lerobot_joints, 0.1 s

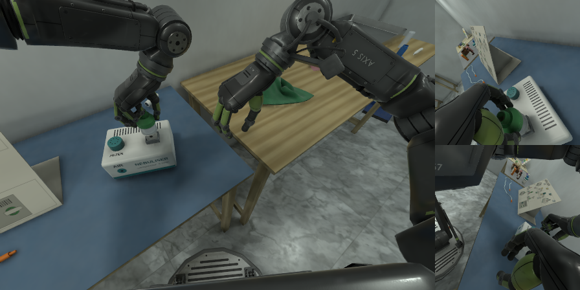R joints 85 40 -63 107 -62 83 145, 372 -74 197, -4 2 -100, -26 96 3, 26, tips 15 26 124, 23 67 125, 6 67 125, -10 40 66, -21 39 60. L joints 124 15 -123 89 114 -106 163, 456 155 169, 1 0 -100, 24 -97 0, 41, tips 15 -17 124, 24 -72 125, 6 -73 125, -10 -42 57, -22 -41 52. Torso joints 329. Base. Camera 98 -7 491, 62 -5 -78, -8 -100 0
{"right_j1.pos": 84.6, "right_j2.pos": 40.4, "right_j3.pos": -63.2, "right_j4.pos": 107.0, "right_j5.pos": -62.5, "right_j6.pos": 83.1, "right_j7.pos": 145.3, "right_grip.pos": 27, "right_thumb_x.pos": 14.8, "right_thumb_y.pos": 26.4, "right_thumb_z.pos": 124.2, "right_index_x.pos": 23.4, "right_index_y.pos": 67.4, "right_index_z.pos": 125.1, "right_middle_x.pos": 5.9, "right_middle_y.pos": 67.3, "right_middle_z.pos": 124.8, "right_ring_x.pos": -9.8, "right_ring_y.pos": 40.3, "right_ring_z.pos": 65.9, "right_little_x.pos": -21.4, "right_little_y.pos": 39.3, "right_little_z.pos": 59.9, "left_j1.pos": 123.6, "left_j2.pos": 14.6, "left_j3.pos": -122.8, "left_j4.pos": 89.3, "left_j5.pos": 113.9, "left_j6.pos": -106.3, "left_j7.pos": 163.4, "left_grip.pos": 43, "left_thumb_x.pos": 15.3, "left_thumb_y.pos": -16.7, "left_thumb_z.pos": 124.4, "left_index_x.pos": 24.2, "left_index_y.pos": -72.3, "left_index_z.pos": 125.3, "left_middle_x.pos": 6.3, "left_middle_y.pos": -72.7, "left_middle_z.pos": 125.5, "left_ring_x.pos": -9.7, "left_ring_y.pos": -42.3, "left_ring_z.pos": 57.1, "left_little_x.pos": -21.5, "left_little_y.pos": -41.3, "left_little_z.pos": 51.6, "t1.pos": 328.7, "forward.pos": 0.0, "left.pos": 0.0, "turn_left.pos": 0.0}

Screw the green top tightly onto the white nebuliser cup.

{"right_j1.pos": 84.7, "right_j2.pos": 40.4, "right_j3.pos": -63.2, "right_j4.pos": 106.9, "right_j5.pos": -62.5, "right_j6.pos": 83.2, "right_j7.pos": 145.3, "right_grip.pos": 27, "right_thumb_x.pos": 14.8, "right_thumb_y.pos": 26.5, "right_thumb_z.pos": 124.2, "right_index_x.pos": 23.9, "right_index_y.pos": 68.2, "right_index_z.pos": 124.9, "right_middle_x.pos": 5.8, "right_middle_y.pos": 67.7, "right_middle_z.pos": 124.7, "right_ring_x.pos": -9.9, "right_ring_y.pos": 40.3, "right_ring_z.pos": 66.0, "right_little_x.pos": -21.2, "right_little_y.pos": 39.3, "right_little_z.pos": 60.0, "left_j1.pos": 126.1, "left_j2.pos": 16.7, "left_j3.pos": -122.6, "left_j4.pos": 97.9, "left_j5.pos": 105.3, "left_j6.pos": -100.7, "left_j7.pos": 151.2, "left_grip.pos": 27, "left_thumb_x.pos": 16.2, "left_thumb_y.pos": -35.3, "left_thumb_z.pos": 120.9, "left_index_x.pos": 23.3, "left_index_y.pos": -64.3, "left_index_z.pos": 124.3, "left_middle_x.pos": 6.3, "left_middle_y.pos": -62.7, "left_middle_z.pos": 122.4, "left_ring_x.pos": -10.3, "left_ring_y.pos": -42.9, "left_ring_z.pos": 56.5, "left_little_x.pos": -21.7, "left_little_y.pos": -41.6, "left_little_z.pos": 51.7, "t1.pos": 328.9, "forward.pos": 0.0, "left.pos": 0.0, "turn_left.pos": 0.0}
